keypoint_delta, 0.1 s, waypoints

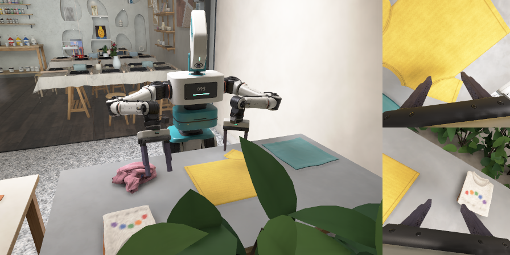R -128 553 873, 16 88 -45, -79 -16 -59, 89. L 231 620 1189, 0 100 0, -97 0 23, 88. Base. Camera 1478, 0 38 92, 100 0 0

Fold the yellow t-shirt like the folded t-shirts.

R506504511497503516509502502 L502501507501499507497499495 B500500500
